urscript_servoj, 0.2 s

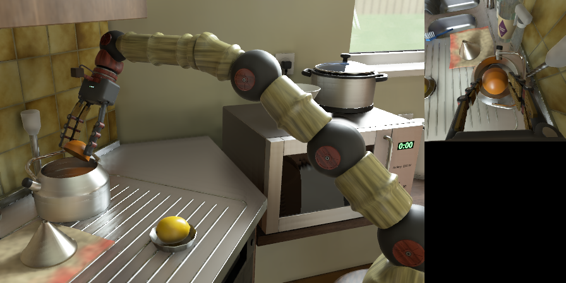R joints 3 47 -4 46 33 89 91, 811 112 157, 4 54 -84, 100 -8 -1, 67. Torso joints 42. Camera 53 769 505, 46 -82 -34, -87 -49 0
servoj([0.0516, 0.8290, -0.0666, 0.8104, 0.5781, 1.5506, 1.5958])
rq_move(125)
set_torso([0.042])

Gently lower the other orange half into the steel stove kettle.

servoj([0.0371, 0.8310, -0.0654, 0.8098, 0.5454, 1.5424, 1.6081])
rq_move(129)
